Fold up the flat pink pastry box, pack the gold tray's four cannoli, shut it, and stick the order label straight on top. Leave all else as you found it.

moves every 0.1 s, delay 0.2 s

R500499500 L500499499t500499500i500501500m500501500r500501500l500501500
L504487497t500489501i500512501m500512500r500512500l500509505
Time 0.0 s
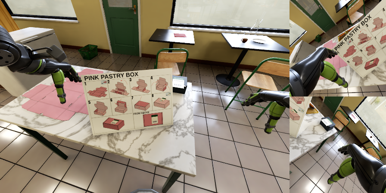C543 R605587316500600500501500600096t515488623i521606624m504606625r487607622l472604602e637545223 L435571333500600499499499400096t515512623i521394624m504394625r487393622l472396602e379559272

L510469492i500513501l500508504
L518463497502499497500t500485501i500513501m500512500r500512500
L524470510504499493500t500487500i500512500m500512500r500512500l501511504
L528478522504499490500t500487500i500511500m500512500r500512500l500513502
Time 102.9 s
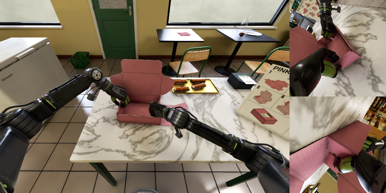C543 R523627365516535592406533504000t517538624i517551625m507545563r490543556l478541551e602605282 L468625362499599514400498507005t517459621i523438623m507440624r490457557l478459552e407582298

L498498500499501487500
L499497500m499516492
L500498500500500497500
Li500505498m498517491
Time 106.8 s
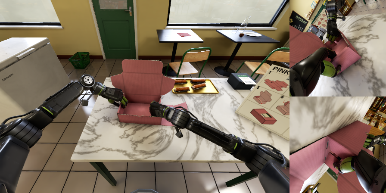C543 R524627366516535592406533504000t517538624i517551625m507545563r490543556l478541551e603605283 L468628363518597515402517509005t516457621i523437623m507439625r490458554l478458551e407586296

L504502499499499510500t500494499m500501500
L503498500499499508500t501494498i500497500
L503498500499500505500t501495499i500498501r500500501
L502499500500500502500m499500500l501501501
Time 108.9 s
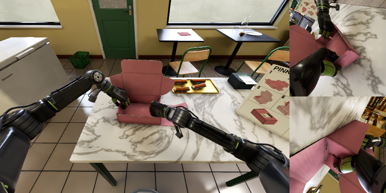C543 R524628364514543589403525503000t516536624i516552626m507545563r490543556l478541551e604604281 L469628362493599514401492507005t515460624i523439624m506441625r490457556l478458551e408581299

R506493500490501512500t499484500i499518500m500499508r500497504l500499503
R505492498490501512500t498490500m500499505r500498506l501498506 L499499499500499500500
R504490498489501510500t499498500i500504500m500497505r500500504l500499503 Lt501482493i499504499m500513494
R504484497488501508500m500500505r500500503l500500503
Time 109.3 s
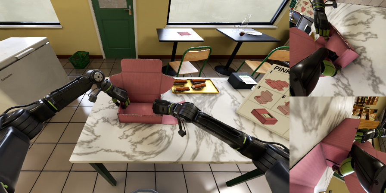C543 R526627364507559580400507503020t516522624i515569625m507544568r490541559l478541554e608600281 L469628361493599515401491507005t516459624i523438624m506441625r490457556l478458551e407581298

R504479494487501506500r500500502l500500502
R504473491487500504500r500500502
R506469489486499503500r500500502
R511470489486498504500r500500502l501500501
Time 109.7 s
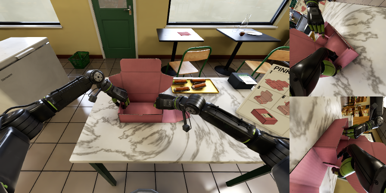C543 R528620361500573568400496504021t516522624i515571625m507543573r490540564l478540558e610593284 L468628361493599515401492507005t516460624i523439624m507441625r490457556l478458551e407581298

R518474491487496506500
R526477492487495508500
R529479492488495510500l500499501 Lt499485494i500501499m499511495
R518487495493497507500 Lt499488496m499510496
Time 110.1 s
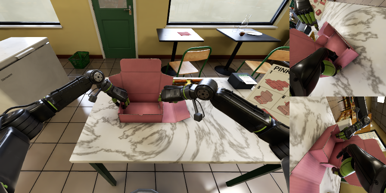C543 R534609357491585551401489501021t516522624i515571625m507544574r490540566l479540559e616585283 L469628361493599515401492507005t516460624i523439624m507441625r490457556l478458551e408581298

R506496498 Lt499489496i501500500
R499499499499499500500 Lt499486495i500501500m499511495
Lt499488495m500510495
R499499499 Lt499486494m500511495
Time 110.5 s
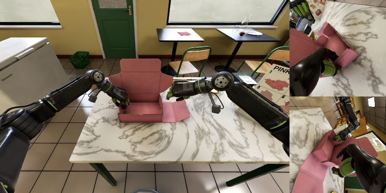C543 R540604355483588543402481499021t516522624i515571625m507544574r490540566l478539560e618584281 L468628362492599515401491506005t516460624i523438623m506441625r490457556l478458551e407581298

Lt499484493i500503499m499512494
Lt499488496i500501500m499510496
L499498498
Lt499487495
Lt499488496
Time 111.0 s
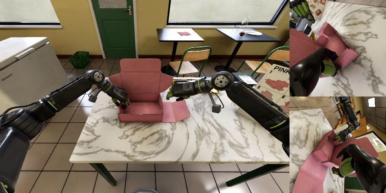C543 R540604355482589543402481498021t516522624i515571625m507544574r490540566l478539560e618584281 L468628361492599515401491507005t516460624i523438624m506441625r490457556l478458551e407581298

L500499498
hold
hold
Ri500502500m500500501
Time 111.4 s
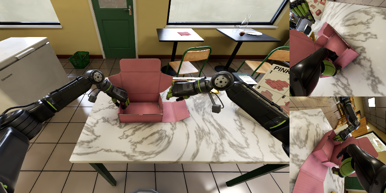C543 R540604355483589543402481499021t516522624i515571625m507544574r490540566l478539560e618584281 L468628361492599515401491506005t516460624i523438624m507441625r490457556l478458551e407581298

Rt499492501i501510502m499501512
Rt499480502i501521502m498510532
Rt500472500i505525500m497543547
Rt501476498i504522498m498557538
Rt500484497i506514497m502546518
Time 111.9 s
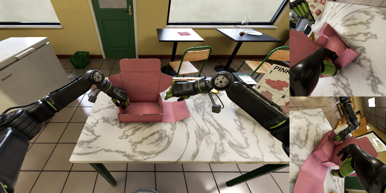C543 R540604355483589543402481499055t515503626i517592627m505555608r490540566l478539560e618584281 L468628361492599515401491506005t516460624i523438624m507441625r490457556l478458551e407581298

Ri505507498m503526502
Rm502511499
hold
R510502499499499504500t500512501i500489500m500488500
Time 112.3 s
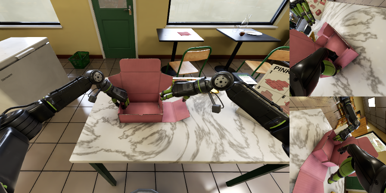C543 R540604355483589543402481499096t515488623i523603625m506604625r490540566l478539560e618584281 L468628361492599515401491506005t516460624i523438624m507441625r490457556l478458551e407581298

R527508499496496511500t500516501m500488500
R539513498495495515500t500515501i500490500m500488500
R543513499495494517500t500512500i500491499m500488500
R543513499495494517500t500514500i500489500m500488500
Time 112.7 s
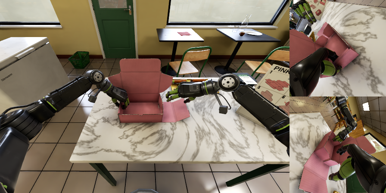C543 R550608355469587538405468495075t515502624i523592626m506594625r490540566l478539560e621587275 L468628361492599515401491506005t516460624i523438624m507441625r490457556l478458551e407581298

R541514499495494517500t500513500i500489500m500488500
R535521499496495514500t500511500i500488500m500488500
R525533499497497509500t500499500i500499500m500498500e490511505
R513531498498498504500t501506499i500496499m500496499r500500499l501501499
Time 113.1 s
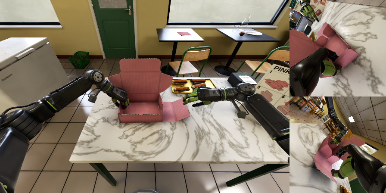C543 R567615354445578528417445491047t515517624i524579626m506579625r490540566l478539560e619593273 L468628361492599515401491506005t516460624i523438624m507441625r490457556l478458551e407581298

R504515498t500502500i500495500m500495500r500500501l501500500 Lt498488495i500499500m499511495
R500503499i500495500m500495500r500500501
Rt500502500i500496500m500496500
Rt501511498i500496499m500496498r500500498l500500499 Lt497492497m499509496
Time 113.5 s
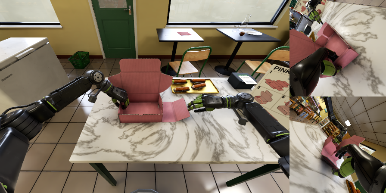C543 R570624354441577526420441490039t515520624i524574625m506574625r490540566l479539559e617595273 L468628361492599515401491506006t516460624i523438624m507441625r490457556l478458551e407581297

Rt500502500i500499500m500499500r500500499l500501500 Lt497494498i500498501m499508497
Rt500507499i500496500m500496500r500500499l500500499
R498498499t499496501i500501501m500501501r500500501l500500501 Li500499500
hold
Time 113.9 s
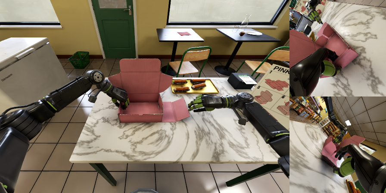C543 R570624354442577526419442490030t515525624i524570625m506570625r490540565l479539559e617595274 L468628361492599515401491506007t515461624i523436625m506442625r490457556l478458551e407581298

Ri500502500
hold
hold
R491505509501497500500t500505500i500495500m500495500
R483511519501494501500
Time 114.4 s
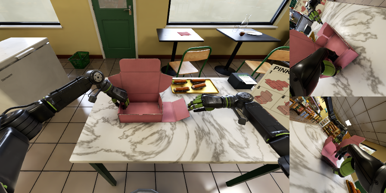C543 R570624354442577526419442490033t515523624i524571625m506571625r490540566l479539560e617595274 L468628361492599515401491506008t515461624i523436624m506442625r490457556l478458551e407581298

R481512521500494501500t500505500i500495500m500495500
R484509517500495500500t500504500i500495500m500495500
R489504510t500504500i500495500m500495500
R494501504501498500500t500504500i500495500m500495500
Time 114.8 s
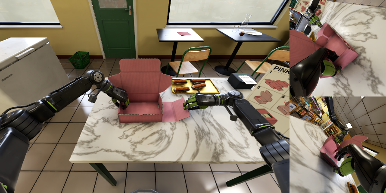C543 R564628361439576521421441484023t515528624i524566625m506566625r490540566l479539560e605595287 L468628361492599515401491506008t515462624i523436624m506442625r490457556l478458551e407581297

R498499501t500504500i500495500m500495500
R499498500t500504500i500495500m500495500
R499498499t500504500i500495500m500495500
R499498499t500505500i500495500m500495500
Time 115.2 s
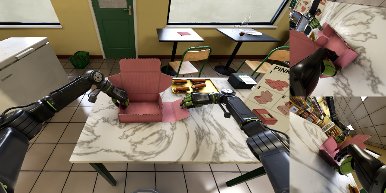C543 R561629363438576520422441481012t515532624i524559626m506559625r490540566l479539560e602595290 L468628361492599515401491506008t515462624i523436624m506442625r490457556l478458551e407581297

R499497499t500505500i500494500m500495500
Rt500505500i500495500m500495500
Rt500506498i499497499m500499499r500500499l500500499
R499498499t501512495i498495497m500497497r500500497l501500497
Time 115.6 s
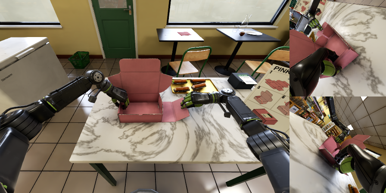C543 R561629364438576520422441481003t515536625i524554626m506553625r490540566l479539560e602595289 L468628361492599515401491506008t515462624i523436624m506442625r490457556l478458551e407581297

Rt502517493i498492496m500495496
Ri498491496r500500497l501500497
R500498498i498489496m499495498r500500497l501500497
Rt501515495
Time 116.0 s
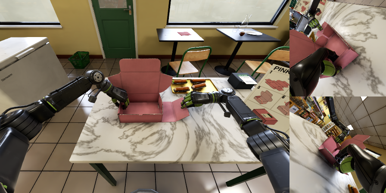C543 R561629364438576520422441482000t516539624i524555626m506551624r490540564l479539557e602595289 L468628361492599515401491506008t515462624i523436624m506442625r490457556l478458551e407581297

Rr500500497l500500498
Rr500500497l500500498
hold
Rr500501497l500501498
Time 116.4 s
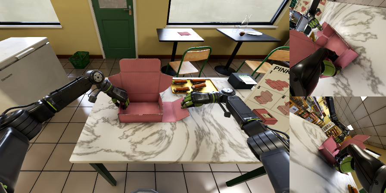C543 R561628363438576520422441481000t516539624i524554626m506551624r490540560l479539554e603595289 L468628361492599515401491506008t515462624i523436624m506442625r490457556l478458551e407581297

hold
R500498498
hold
Rr500501499l500501499
R500499499
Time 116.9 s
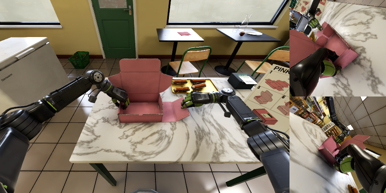C543 R561628363438576520422441482000t516539624i524554626m506551624r490541557l479540552e603595289 L468628361492599515401491506008t515462624i523436624m506442625r490457556l478458551e407581297

R498495499499501496500
R493487499497502489500r499502499l500501499
R490482498496503484500
R489480498496504483500
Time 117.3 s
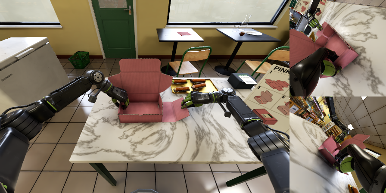C543 R561628363440577520420442483000t516539624i524554626m506551624r490542556l478541551e604595288 L468628361492599515401491506008t515462624i523436624m506442625r490457556l478458551e407581297

R487480499496504484500
R484478499496503484500e504479509
R479476499496503485500
R473473499497503486500
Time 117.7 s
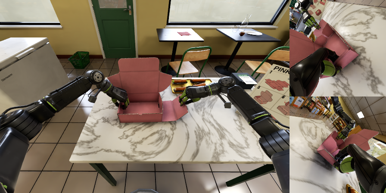C543 R557621363461591517408463490000t515539624i524553625m506551624r490543556l478542550e609589288 L468628361492599515401491506008t515462624i523436624m506442625r490457556l478458551e407581298

R468473498498502486500
R464475498499502486500 Lt499491497m500505497
R461480498500502487500 Lt499489496m500506497
R459485498500502488500i498493497m500492496 Lt499486495i500501500m500506497
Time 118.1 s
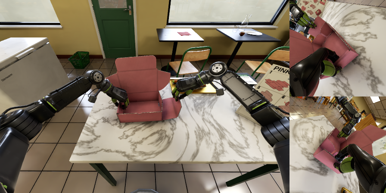C543 R545609363487598514401487496000t514539624i524552625m506552625r490543556l478542550e605578296 L468628361492599515401491506008t515463625i523436624m506444625r490457556l478458551e407581297

R457490498500501489500e472483522 Lt499485494i500502499m500507496
R456495498500501490500 Lt499488496i500501500
R474497498500501496500 Lt498492497i500499500m500506497l500500499
R504498498500499506500 Lt498493498
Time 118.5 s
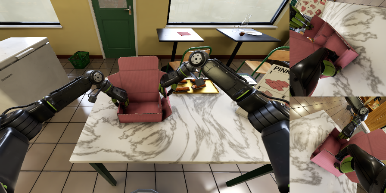C543 R528603363506599514400506498000t514539624i524552625m506553625r490543556l478542550e594571305 L468628361492599515401491506006t515461624i523437624m506442624r490457556l478458551e407581297

R526499499500498514500
R533500500500498516500
R532503500501498516500
R530506499501498515500
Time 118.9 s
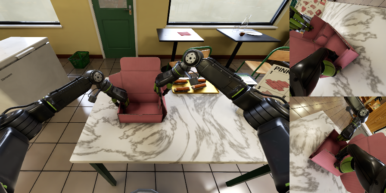C543 R530603363495599514400496497000t515539624i524552625m507553625r490543556l478542550e600575300 L468628361492599515401491506008t515462624i523436624m507442624r489457556l478458550e407581297

R531508499501498514500
R531510499502497514500
R524508499502498511500
R511504499501499506500
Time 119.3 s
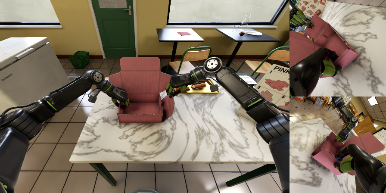C543 R543606363473595515404474494000t515539624i524552625m506552625r490543556l478542550e607583292 L468628361492599515401491506008t515462624i523436624m507442624r489457556l478458550e407581297

R502500499
R499498499500500499500
R499498499
hold
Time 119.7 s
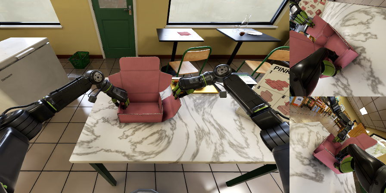C543 R547608363465592516406466492000t515539624i524553625m506552625r490543556l478542550e608585291 L468628361492599515401491506008t515462624i523436624m507442624r489457556l478458550e407581297

R500499499t501507498i499496499m499496498
R502500499500500501500t500501500i500499500m500499500
R503501499501500502500t500498500i500502500m500502500
R504502499501500502500t500496500i500506501m500504500
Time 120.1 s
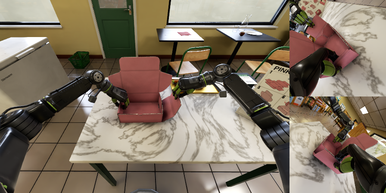C543 R547608363465592516406466492000t515539624i524553626m506552625r490543556l478542550e608585291 L468628361492599515401491506008t515462624i523436624m507442624r489457556l478458550e407581297

R504502499501499502500t500490499i501512499m500512500r500499502l500499501
R503502499500499502500t500481500i500519499m500520500r501496504l501498505
R502501499500500502500t500486500r500499505l500499504
R503501499501500502500i499509500m500510500r500499503l501499506
